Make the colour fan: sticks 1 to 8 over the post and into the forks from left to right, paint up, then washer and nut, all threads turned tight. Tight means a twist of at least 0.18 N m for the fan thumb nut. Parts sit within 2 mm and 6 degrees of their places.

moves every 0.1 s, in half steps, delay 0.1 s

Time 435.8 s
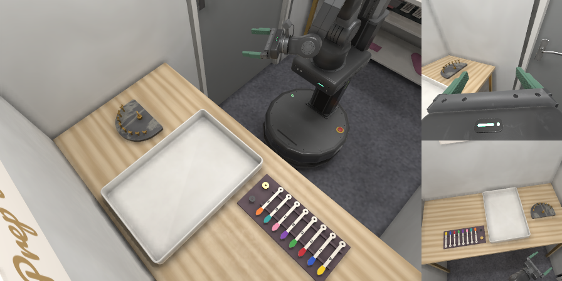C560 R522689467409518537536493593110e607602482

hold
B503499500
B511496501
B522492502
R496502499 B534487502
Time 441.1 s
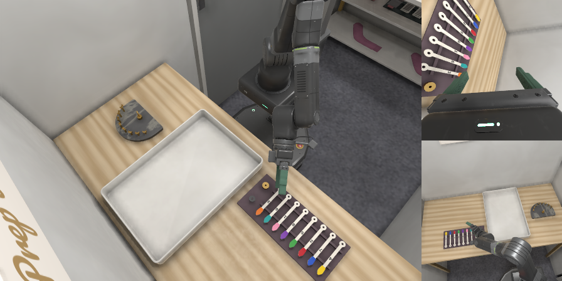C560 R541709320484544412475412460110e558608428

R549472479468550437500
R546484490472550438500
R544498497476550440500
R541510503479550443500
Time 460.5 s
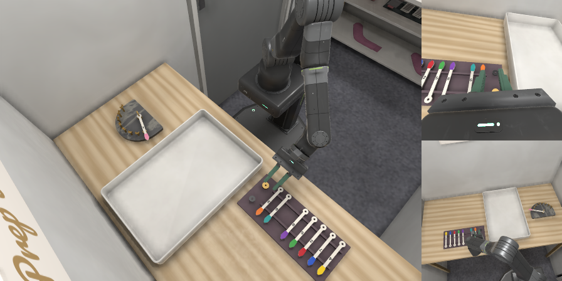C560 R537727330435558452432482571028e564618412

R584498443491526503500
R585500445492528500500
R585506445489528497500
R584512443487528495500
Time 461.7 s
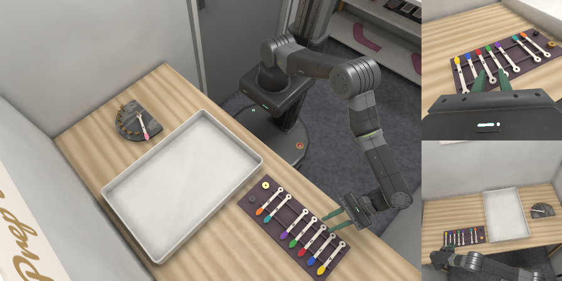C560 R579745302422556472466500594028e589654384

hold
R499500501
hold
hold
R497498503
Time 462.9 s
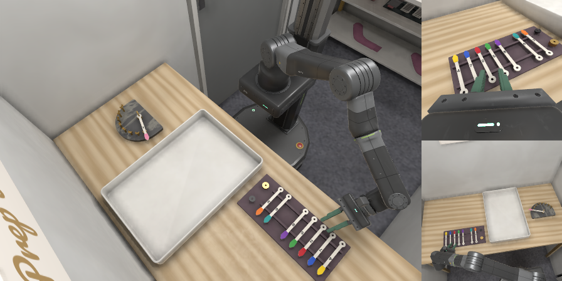C560 R578745302422556471465500594028e589654384

R496524501
R497526500500498500500
R499518499
R499508501
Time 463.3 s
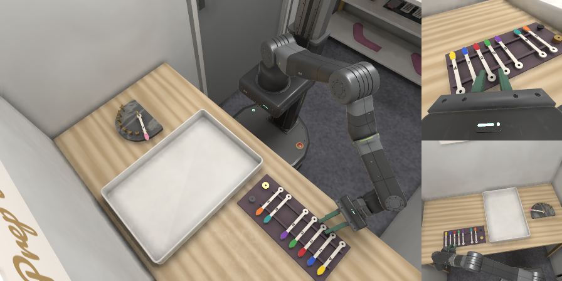C560 R578750301422556471465500594028e589657383

hold
hold
R499498501500500500472
hold
hold
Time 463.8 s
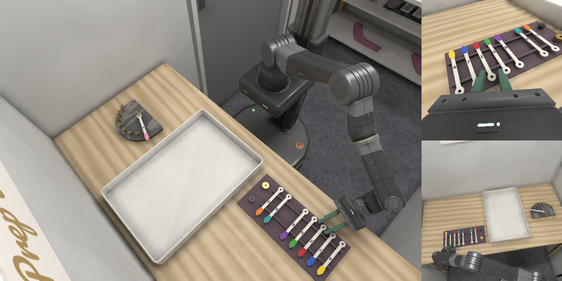C560 R578751301422556471465500594019e589657383

hold
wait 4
R498466504
R493434507
R472416520504496502500
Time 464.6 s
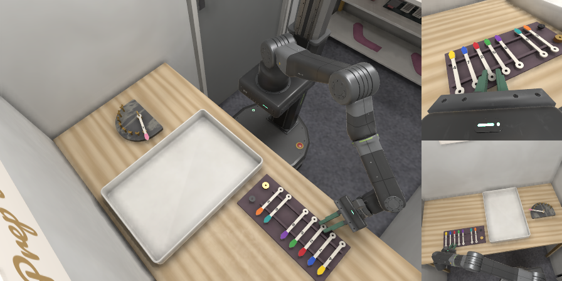C560 R577746301422556471464500593018e588652385

R451420535508492503500
R432432547510488505500
R420452555511482506500
R416470560511476506500
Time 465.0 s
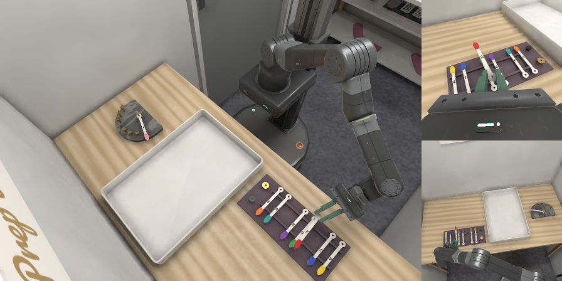C560 R566731309423556468457493590018e579635395

R413480559513474505500
R412488561511476503500
R413494562510478499500
R413498562509478497500
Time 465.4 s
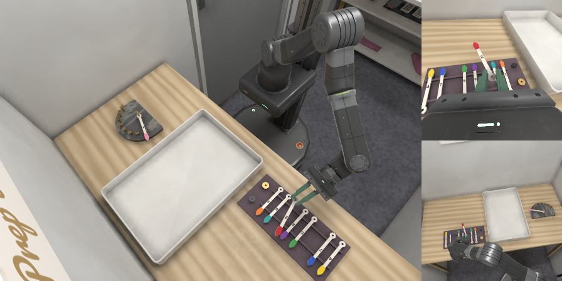C560 R547728322429557459442485580018e568622407

R413498562507480496500
R413500562506482495500
R412500564506484495500
R410498562503486494500
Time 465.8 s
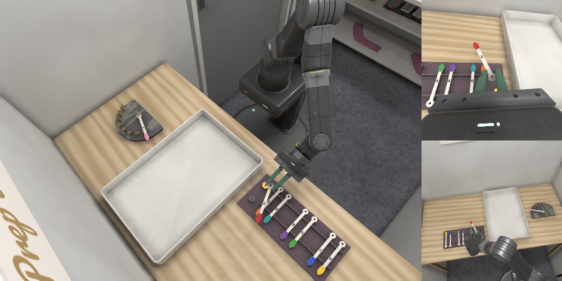C560 R528728335438561452430483569018e556613419

R410498562502488493500
R412498564502488493500
R413498562500490494500
R413498562497492494500
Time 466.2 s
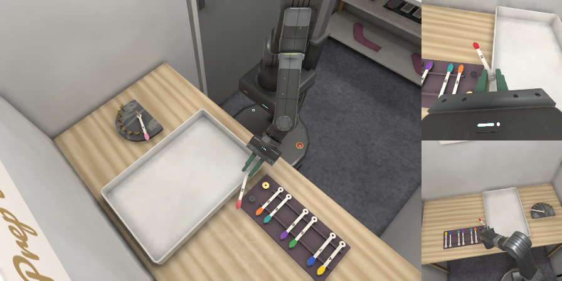C560 R509728348446565447423486562018e546608429

R412500564497494491500
R410500565497496491500
R410498562499496493500
R412498564499498493500
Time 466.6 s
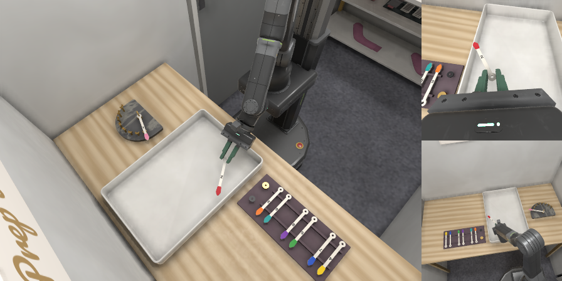C560 R490728362452567443419492558018e537606438

R412498564496500493500
R412498564495500494500
R410498562493498496500
R410498562492498497500
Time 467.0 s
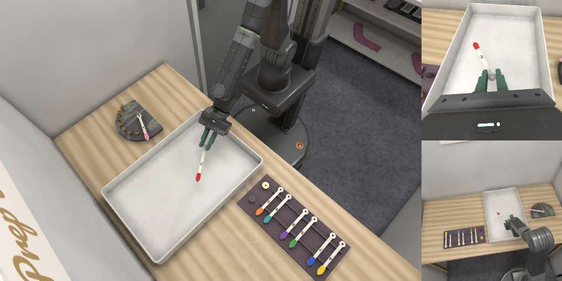C560 R471728375457568441418498557018e527606445

R412498561492496497500
R413498562492494497500
R413498562492492497500
R413500562493490498500
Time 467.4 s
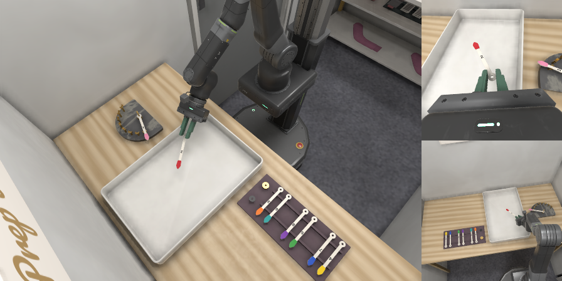C560 R452728389461565435416504554018e515609451

R413500562496488498500
R413498559496486501500
R413498559494486503500
R415498561494484503500
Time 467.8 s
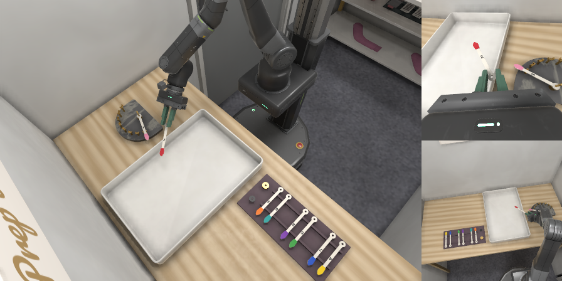C560 R433728402468562428411506545018e502614457

R415498561494484505500
R413500562496486507500
R415504561496490507500
R422512557497494508500
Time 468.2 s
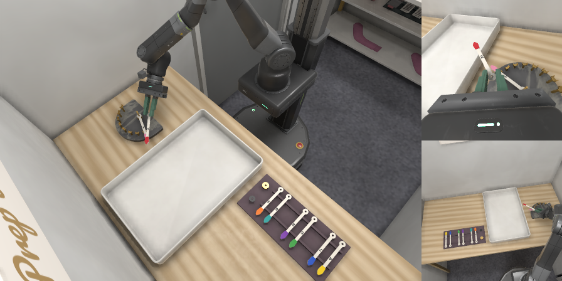C560 R413728416475558423406505534018e488623464

R432524550498500510500
R455532534
R478536515500502503500
R493522504
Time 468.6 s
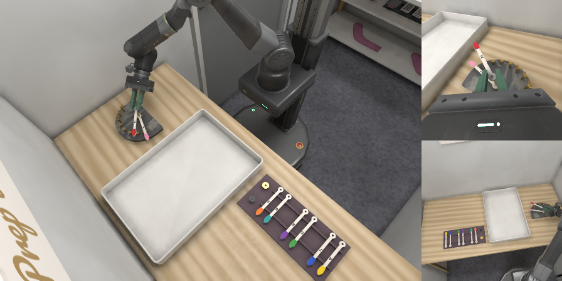C560 R401734425473556422406501533018e479630468

hold
hold
R503498500
hold
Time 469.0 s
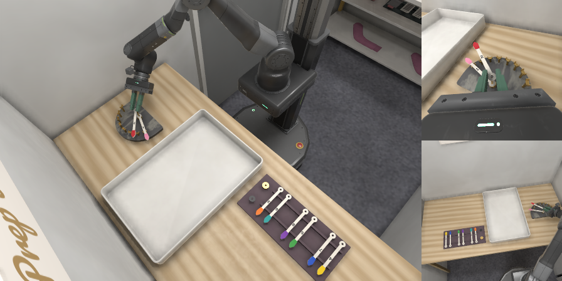C560 R400736425473556422406500533018e478631468

hold
R504498499
R507498499
hold
R504496499
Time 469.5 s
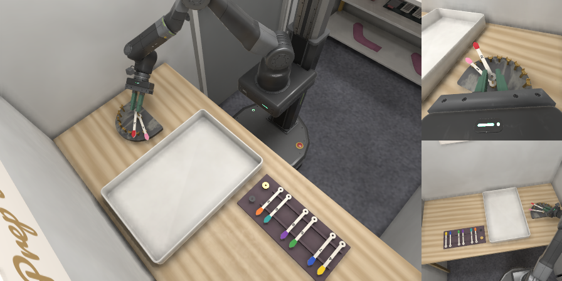C560 R400736425473556422406500533018e478631468

hold
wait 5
R503500500
R503502500
R503506500
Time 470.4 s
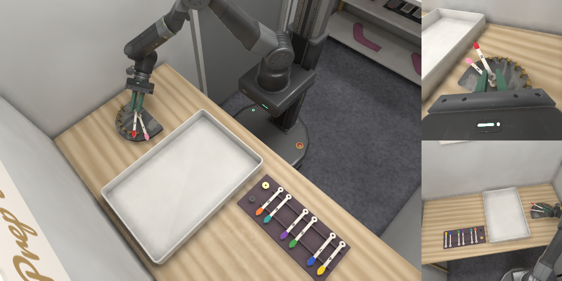C560 R401736425473556422406500533018e478631468

R503508500
R503510500
R503510500
R503510500
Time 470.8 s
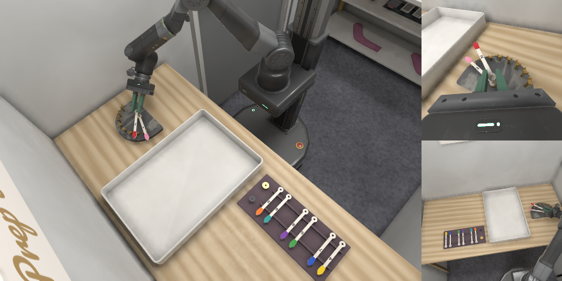C560 R401738425473556422406500533018e477632468

R503510500
R503510500
R503510500
R503508500
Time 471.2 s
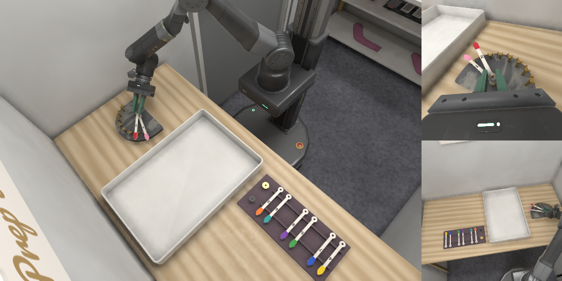C560 R401741425473556422406500533018e476634468

R501510499
R501510499
R503510500
R503508500
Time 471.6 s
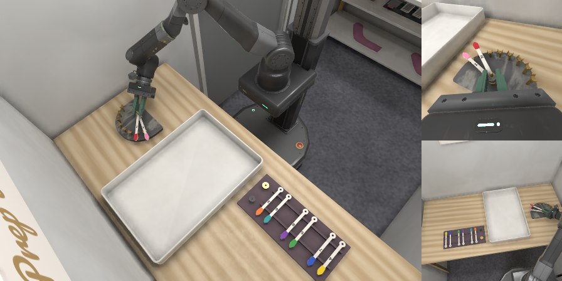C560 R400743425473556422406500533018e474635468

R503508500
R503508500
R503504500
hold
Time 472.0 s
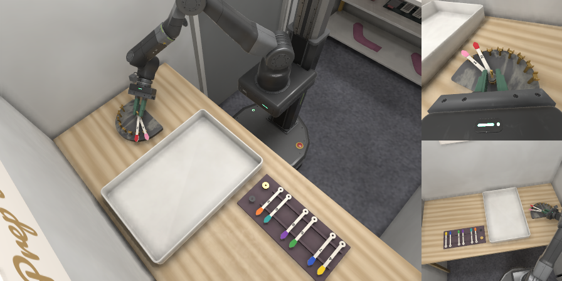C560 R401746425473556422406500533018e473636468

hold
R503498500500500500510
hold
hold
hold
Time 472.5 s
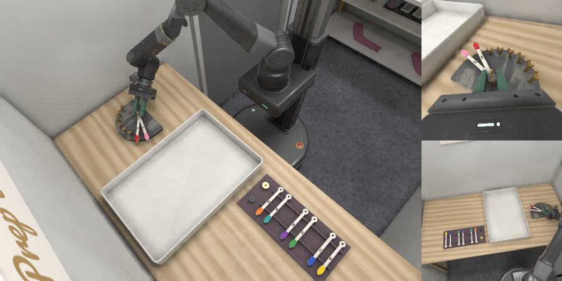C560 R401746425473556422406501534028e473636468

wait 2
R503468500
R504436499
R522418488500502497500
R542424474500506494500
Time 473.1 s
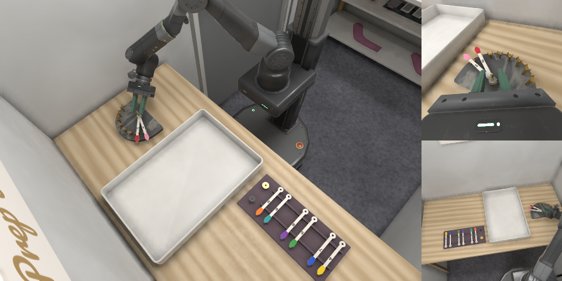C560 R401737425473556422406501534028e480629468

R565444461502514493500
R581468452502518490500
R589486446502522490500
R592494446503524492500
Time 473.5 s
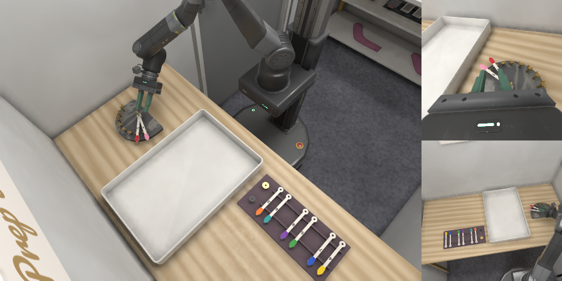C560 R415727416468559426410506544028e495617462

R592498446503526492500
R592498446504524493500
R591500448503522494500
R591498448504520496500
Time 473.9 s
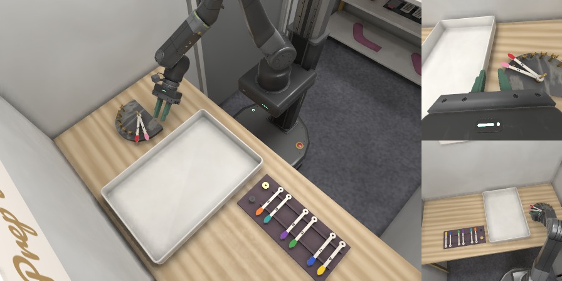C560 R435727404458563434420509560028e511610456

R591500448506518497500
R594500445507514499500
R592500446507512499500
R592498446507510499500
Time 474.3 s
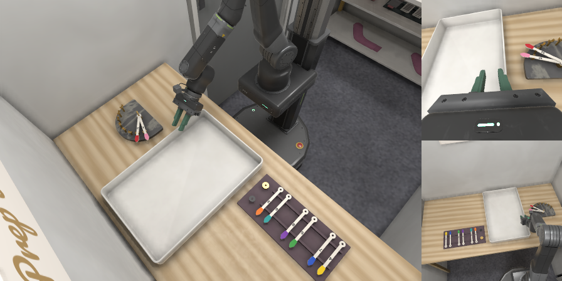C560 R454727392451566443429508570028e524606451

R594500448507508499500
R592500446506506500500
R592500446503506503500
R592500446501504504500
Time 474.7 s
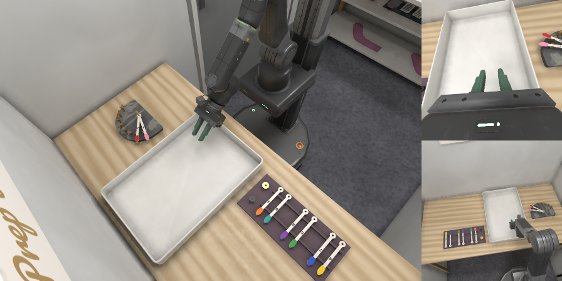C560 R474727380447569450434504575028e535604445

R591498445503506506500
R589500446503508506500
R591500448504508504500
R591500448503510503500
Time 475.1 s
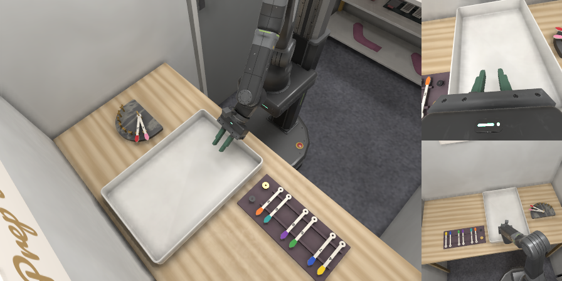C560 R494727368442567454438500578028e543605438

R589500446501512504500
R589500446501514504500
R591500448500516503500
R589502449498516504500
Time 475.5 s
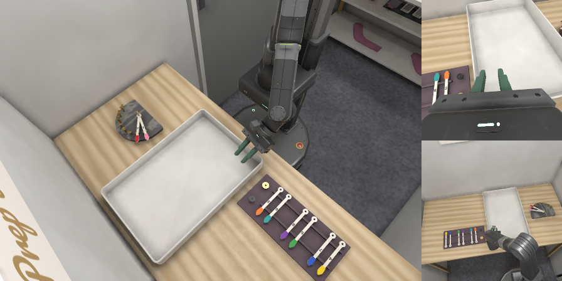C560 R513727357435566461446497584028e552608428

R588506448497516506500
R588512448496518504500
R585522450496518504500
R581534454494516503500
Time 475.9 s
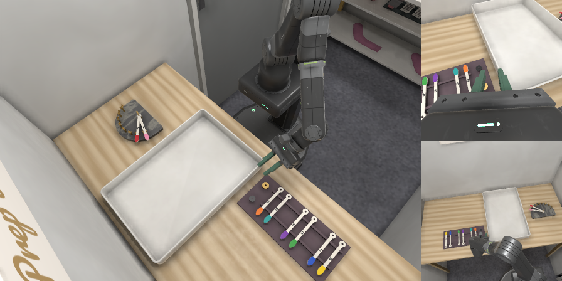C560 R533729345428563469458497591028e563616414

R566550463493512501500
R549560473
R527558485497502500500
R510548496
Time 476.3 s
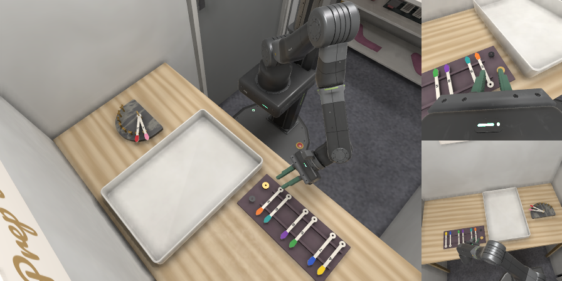C560 R546740337425561472465499594028e571627402

R500526500
hold
hold
hold
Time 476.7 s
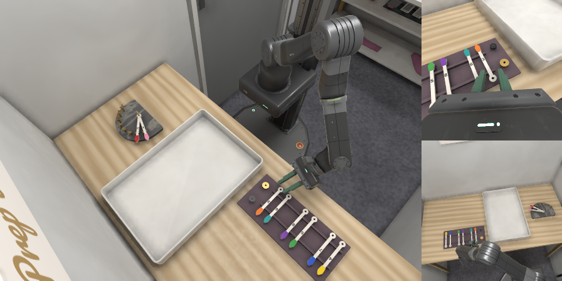C560 R546745337425560472465500594028e572629399

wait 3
R497500503
hold
R498498504
hold
